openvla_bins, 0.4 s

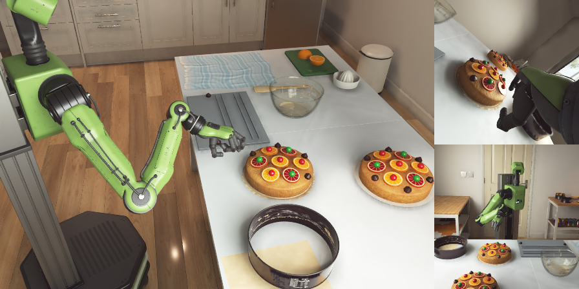R 46 35 1267, 35 86 38, 92 -26 -28, 29, tips 16 16 107, 16 77 107, 6 44 74, -10 40 66. Base. Camera 907, 0 -80 -61

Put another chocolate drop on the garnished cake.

119 95 180 157 97 148 77 128 128 128 128 128 128 128 128 128 128 128 128 128 128 128
